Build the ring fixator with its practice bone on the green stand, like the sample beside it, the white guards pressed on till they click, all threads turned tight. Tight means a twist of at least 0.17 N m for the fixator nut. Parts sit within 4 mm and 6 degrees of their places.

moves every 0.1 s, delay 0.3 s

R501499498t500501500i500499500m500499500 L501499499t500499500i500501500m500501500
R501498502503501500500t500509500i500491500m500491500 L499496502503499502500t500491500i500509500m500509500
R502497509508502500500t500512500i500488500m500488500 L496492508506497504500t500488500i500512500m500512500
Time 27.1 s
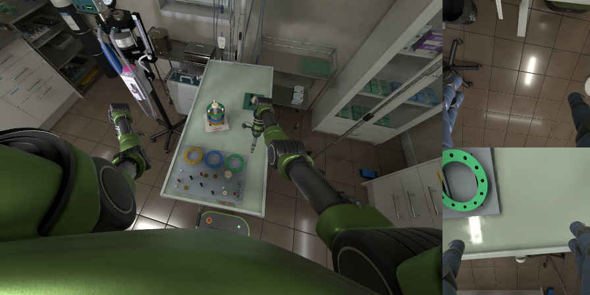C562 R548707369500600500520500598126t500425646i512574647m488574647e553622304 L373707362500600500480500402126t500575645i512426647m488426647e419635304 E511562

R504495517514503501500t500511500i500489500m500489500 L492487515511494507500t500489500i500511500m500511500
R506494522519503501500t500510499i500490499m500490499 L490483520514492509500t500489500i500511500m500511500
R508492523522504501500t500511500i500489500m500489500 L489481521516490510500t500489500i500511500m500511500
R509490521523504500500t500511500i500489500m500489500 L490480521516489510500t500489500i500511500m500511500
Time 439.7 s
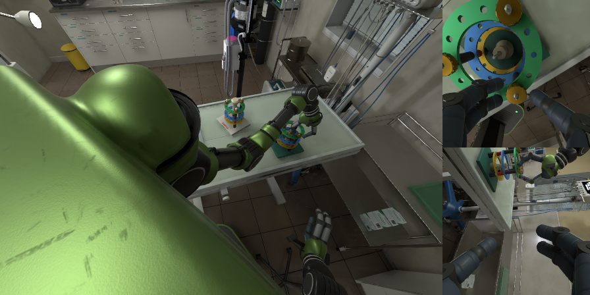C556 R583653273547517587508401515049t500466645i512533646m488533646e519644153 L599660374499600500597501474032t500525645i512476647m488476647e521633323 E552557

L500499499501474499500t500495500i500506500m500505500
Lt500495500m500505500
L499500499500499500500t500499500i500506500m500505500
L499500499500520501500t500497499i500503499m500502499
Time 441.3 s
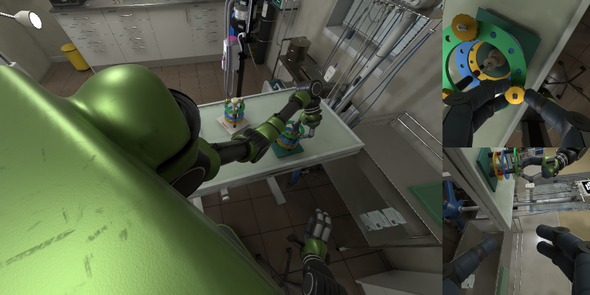C556 R583653273547517587509401515049t500466645i512533646m488533646e519644153 L599660373499600500552500414016t500517645i512485647m488484646e528621331 E552557

Lt500506500i500493500m500493500
Lt500504500m500495500
hold
L499499500500496500500t500501500
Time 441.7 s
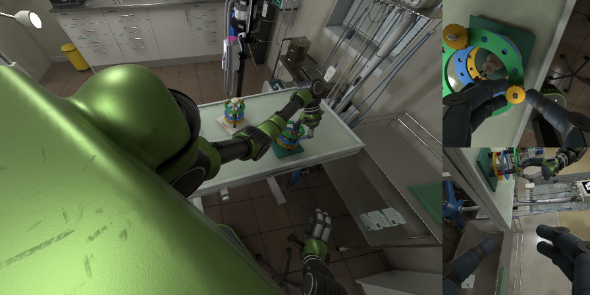C556 R583653273547517587508401515049t500466645i512533646m488533646e519644153 L599660373500600500543500410023t500521645i512481647m488481647e529620332 E552557

L499499500500479500500
L499499500500459500500
L499499499500445500500
L499499499500440500500
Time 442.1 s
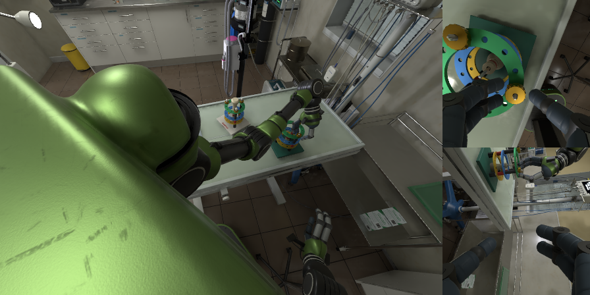C556 R583653273547517587509401515049t500466645i512533646m488533646e519644153 L599660373500600500546500411031t500525645i512476647m488477647e528621332 E552557

L500499498500439500500
L500499499501439500500t500496500i500505500m500504500
L500499499501438499500t500495500m500505500
L500499499501441499500i500505500m500505500
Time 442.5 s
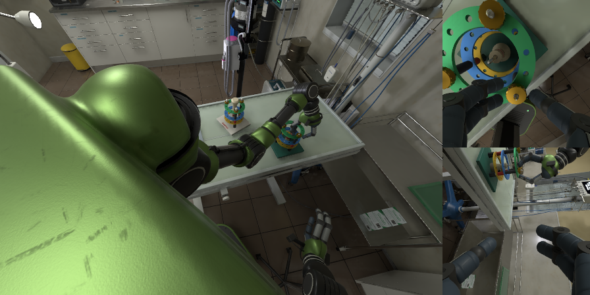C556 R583653273547517587508401515049t500466645i512533646m488533646e519644153 L599660374499600500585501448032t500525645i512476647m488477647e523628327 E552557

L500499499501456499500t500495500i500506500m500505500
L500499498500475499500t500495500i500506500m500505500
L499500499500489500500i500506500m500505500
L499500499500500500500t500499500i500501500m500501500
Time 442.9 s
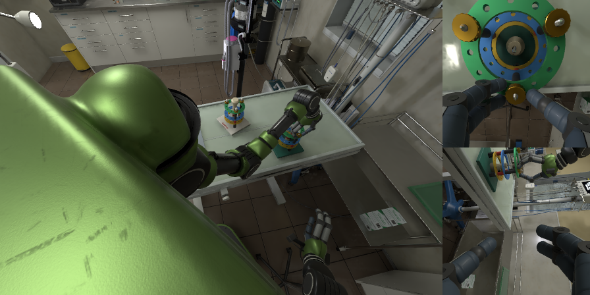C556 R583653274547517587509401515049t500466645i512533646m488533646e519644153 L599660374500600500596500528023t500520645i512481647m488481647e520636318 E552557

L499500499500520501500t500497499i500503499m500503499
L499500499500541501500t500493497i500505498m500505498
L499500499500556500500t500491496i500507497m500506497
L499500500500561499500
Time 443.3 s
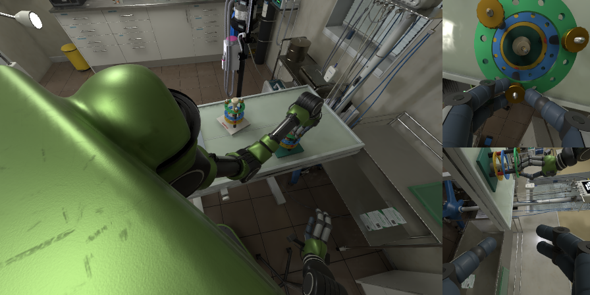C556 R584653274547517587508401515049t500466645i512533646m488533646e519644153 L600660374500600500592500540018t500519646i512484647m488483647e520636318 E552557

L499499499499562499500t500491497i500507498m500506498
L499499500499561500500
L499499500499561500500
L499499500499559499500t500494498i500505498m500505499
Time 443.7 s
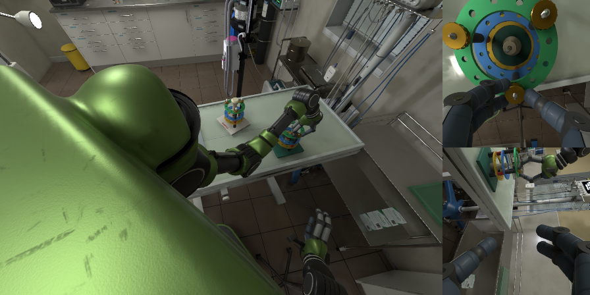C556 R583653274547517587509401515049t500466645i512533646m488533646e519644153 L599660374499600501597501476016t500517645i512485646m488484646e522631324 E552557

L499498499499544499500t500498499i500502499m500502499
L499498499500526499500t500501500i500499500m500499500
L499499499500511500500t500502500i500498500m500498500
L499499500500500500500t500503500i500497500m500496500
